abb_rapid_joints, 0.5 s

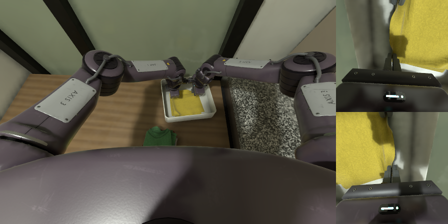R joints 77 25 -115 68 -43 -8 37, 597 -156 31, 27 7 -96, 96 11 27, 3. L joints 76 -7 -121 48 -51 -6 68, 581 -31 31, 27 0 -96, -96 -12 -27, 3. Torso joints 813. Base. Head 0 64. Camera 119 -2 722, 43 0 -90, 0 -100 0
T_ROB_R: MoveAbsJ [77.0,25.5,-115.5,67.7,-42.7,-7.8,37.0], vmax, fine, tool0;
T_ROB_R: g_MoveTo 2.9;
T_ROB_L: MoveAbsJ [75.8,-7.4,-120.8,47.7,-51.1,-6.2,68.1], vmax, fine, tool0;
T_ROB_L: g_MoveTo 2.7;
Set_torso [812.7];
Set_base [0.0,0.0,0.0];
Set_head [0.1,64.0];

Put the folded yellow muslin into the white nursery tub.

T_ROB_R: MoveAbsJ [76.8,24.8,-115.6,66.6,-42.7,-7.6,36.8], vmax, fine, tool0;
T_ROB_R: g_MoveTo 5.2;
T_ROB_L: MoveAbsJ [75.3,-7.6,-120.7,46.5,-51.0,-6.0,67.3], vmax, fine, tool0;
T_ROB_L: g_MoveTo 2.8;
Set_base [-0.1,0.2,0.0];
